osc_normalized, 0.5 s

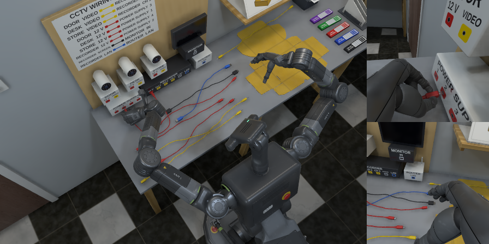R 465 -295 1057, 12 46 -88, 97 -24 0, 96, tips 15 -12 123, 21 106 124, 4 106 125, -13 107 122, -28 104 102. L 758 294 840, 71 2 -71, 3 -100 0, 2, tips 16 -34 124, 16 -57 125, 7 -45 63, -10 -43 56, -22 -42 51. Base. Camera -73 447 2246, 39 -23 -89, -56 -83 -3

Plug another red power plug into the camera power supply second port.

[0.000, 0.000, 0.000, 0.000, 0.000, 0.000, -1.00, 0.000, 0.000, 0.000, 0.000, 0.000, 0.000, 0.000, 0.000, 0.000, 0.000, 0.000, 0.000, 0.000, 0.000, 0.000, 0.029, 0.001, 0.001, 0.000, 0.000, 0.000, 1.00, 0.003, -0.026, -0.007, 0.006, 0.026, -0.010, 0.000, 0.005, -0.001, 0.001, 0.001, -0.002, -0.002, 0.007, 0.007, 0.000, 0.000, 0.000]
